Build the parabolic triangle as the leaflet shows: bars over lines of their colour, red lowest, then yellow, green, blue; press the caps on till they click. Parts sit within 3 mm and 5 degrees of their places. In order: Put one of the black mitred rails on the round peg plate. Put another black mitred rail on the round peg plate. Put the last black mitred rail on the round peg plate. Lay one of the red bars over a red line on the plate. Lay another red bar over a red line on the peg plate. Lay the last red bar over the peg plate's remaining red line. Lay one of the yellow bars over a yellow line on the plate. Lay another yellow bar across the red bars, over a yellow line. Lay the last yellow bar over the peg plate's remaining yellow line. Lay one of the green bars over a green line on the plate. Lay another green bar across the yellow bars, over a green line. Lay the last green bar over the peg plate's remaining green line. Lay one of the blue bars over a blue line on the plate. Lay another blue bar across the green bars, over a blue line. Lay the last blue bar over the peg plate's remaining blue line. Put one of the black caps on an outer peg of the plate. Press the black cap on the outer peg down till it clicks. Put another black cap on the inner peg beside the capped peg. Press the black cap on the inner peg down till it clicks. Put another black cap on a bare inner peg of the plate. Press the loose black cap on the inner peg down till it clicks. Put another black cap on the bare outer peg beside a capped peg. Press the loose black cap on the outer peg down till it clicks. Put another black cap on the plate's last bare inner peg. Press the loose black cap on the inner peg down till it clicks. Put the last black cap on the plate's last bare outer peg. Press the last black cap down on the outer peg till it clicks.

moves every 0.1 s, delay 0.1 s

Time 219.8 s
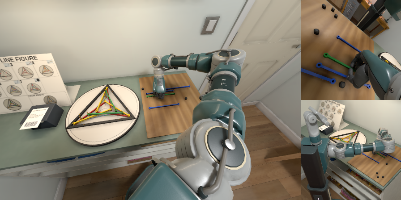C551 R517628361499600507507507400000t518537605i519554608m507543571r491540563l479539557e571552334 E455551

Rm500500497
Rm500500497r500500497l500500498
Ri504483488m500500497r500500497l500500498
hold
Rm500500498l501499501
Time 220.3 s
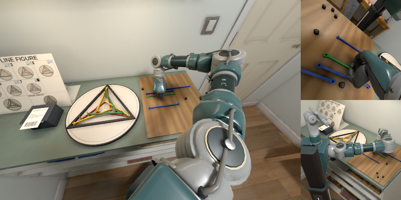C551 R517628361499600507507507400000t518537606i519553608m507543567r491540559l479540553e571552334 E455551

hold
hold
R500500499
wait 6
R500497499
R500495499
R500491499
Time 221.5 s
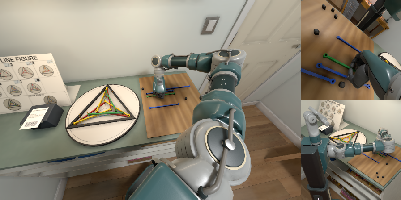C551 R517627361499600507507507400000t517537606i519553608m507543565r491540558l479539554e571552334 E455551

R500488498
R500486498
R500485498
R500486499
R500488499
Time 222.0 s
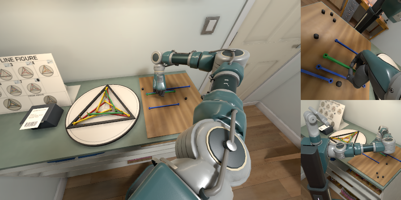C551 R517621361499600508507508401000t517537606i519553609m507543565r491540558l479539554e572552333 E455551

R500493498
R500497498
hold
hold
R495498497500503500500
R488495496499507500500
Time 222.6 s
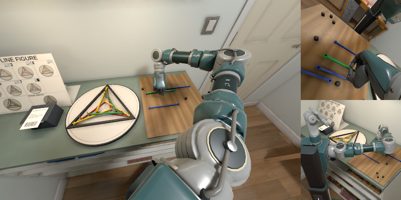C551 R517619361499600507507508401000t517537606i519553609m507543565r491540558l479539554e573551332 E455551

R479494494499512500500
R473494492499517500500
R470494491498519500500
R469494491498519501500
R469495492499519501500
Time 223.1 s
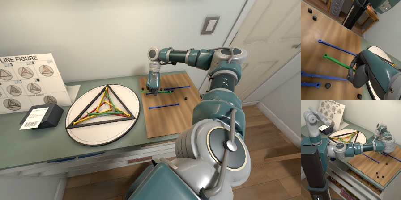C551 R506617358501600505484505401000t517537606i519553609m507543565r491540558l479539554e570551334 E455551

R469495491499520501500
R469495491498520501500e494495502
R470495491498520501500
R470495492499519501500
R470496491499519501500
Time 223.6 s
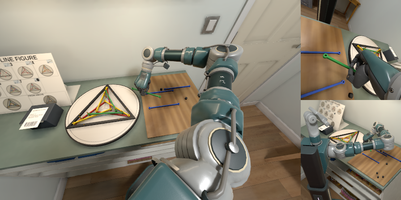C551 R491614354502600502451502413000t517537606i519553609m507543565r491540558l479539554e567549336 E455551

R469496491499519501500
R470496491499520502500
R470496491499520502500
R470497491499519502500
R469497491499519502500
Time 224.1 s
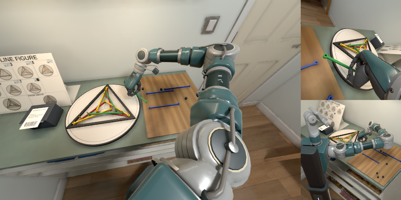C551 R475612350501600499424500435000t517537606i519553609m507543565r491540558l479539554e564549337 E455551

R469497491499519502500
R470496491499520502500e492493503
R470496490500520502500
R470496490500519502500
R470498490500519502500
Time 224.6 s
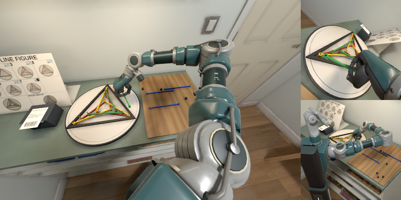C551 R459611346498600497407497464000t517537606i519553609m507543565r491540558l479539554e559546339 E455551

R470499491499520502500
R470500491499520502500
R469500491500520502500
R469500490500520502500e474493506
R470500490500520502500
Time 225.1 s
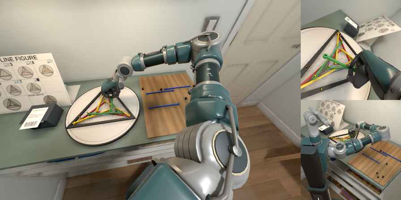C551 R443611342495600497400495498000t517537606i519553609m507543565r491540558l479539554e549541342 E455551

R470501490500520502500
R470501491501520502500
R469501491501520502500
R469502490501519502500
R471503491501518502500
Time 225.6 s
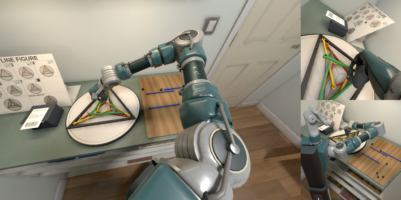C551 R428613338492600500406492532000t517537606i519553609m507543565r491540558l479539554e533541345 E455551

R478503493501515502500e469504499
R486503495500510501500
R494502497500505500500
R498501498
hold
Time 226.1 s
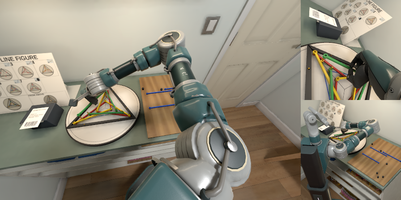C551 R418614335490600502415491552000t517537606i519553609m507543565r491540558l479539554e520542345 E455551

hold
hold
R500501498500501500500
R500502497500501501500
R500503497
R500502499
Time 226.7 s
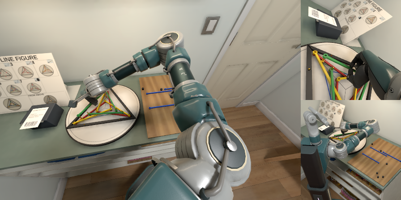C551 R418615335490599502416490553000t517537606i519553609m507543565r491540558l479539554e520543345 E455551

R500503499
R500504499
R500505498
R500504499
hold
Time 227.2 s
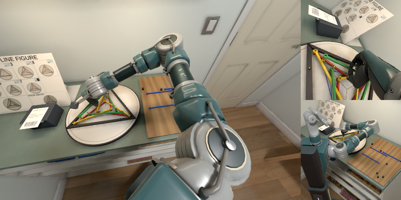C551 R418617335490599502416490553000t517537606i519553609m507543565r491540558l479539554e520545345 E455551

hold
hold
R500504498
R500509498
R500511499
R500510499
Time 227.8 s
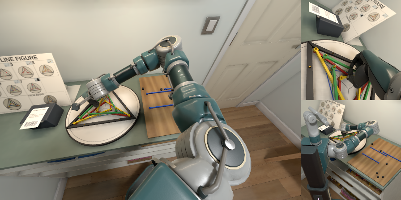C551 R418620335490599502416490553000t517537606i519553609m507543565r491540558l479539554e519546345 E455551

R500506499
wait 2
Rt501509495i502491494
Rt500500501i500499500
Rt500499500i500501500
Rt500498500i500502500
Rt500497500i500503500
Rt500497500i499503500
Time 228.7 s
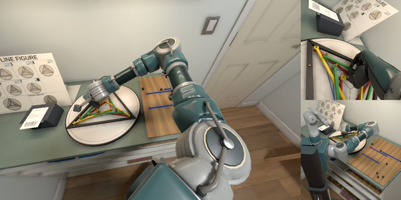C551 R418622335490599502416490553000t517535606i519555609m507543565r491540558l479539554e519548345 E455551

Rt500494501i499507500m500500503r500500502l500500502
Rt500497500i499506499m500500506r500500504l500500503
Rt501500500m500500506r500499503
Rt500502500m500500505l500500503
Rt500501500m499500503r499500502
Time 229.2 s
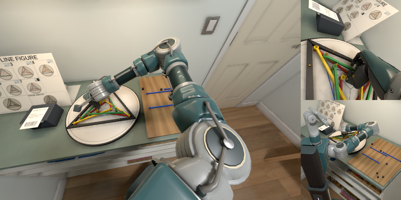C551 R418622335490599502416490553006t518531606i518562608m507543571r491539562l479538557e519548345 E455551

hold
Ri500499500m500500502r500500502
Rr500500502l500501501
hold
R500498498r500501501
R500493498r500501501
R503488502501501500500
R509485509501503500500
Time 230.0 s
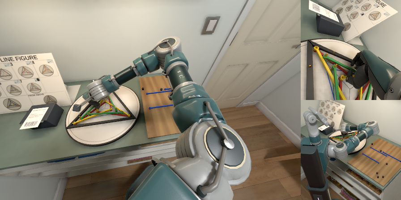C551 R418620335490599502416490553005t517532606i518562608m507543574r490540566l479539560e519548345 E455551

R519485518500506500500e519490500
R530487528500510500500e530491500
R537489533500512500500e536494499
R541493534500513500500
R543496531500513499500
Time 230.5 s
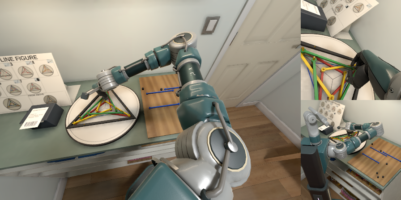C551 R431614348490599504425489565005t517532606i518562608m507543574r490540566l479539560e531543345 E455551

R544500529500514499500
R545502526501514499500
R547503524501514500500e538505491
R549503521500514500500
R550503518500514500500
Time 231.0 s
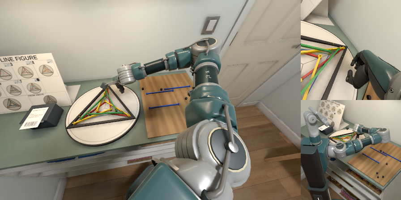C551 R454614362492599507443489581005t517532606i518562608m507543574r490540566l479539560e551546342 E455551

R551504514500514499500
R552504512500514499500
R553504508500514499500
R553504505500514500500
R553504502501514500500
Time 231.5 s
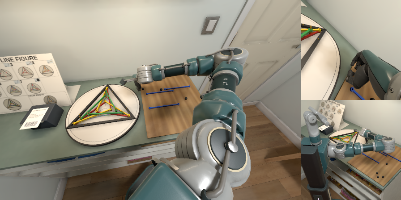C551 R481617369495599509465490593005t517532606i518562608m507543574r490540566l479539560e571551333 E455551

R553505499500514499500
R553506496500513499500
R552507494500513499500e534512465
R545507493500511500500e528512468
R532507494500508500500e520508476
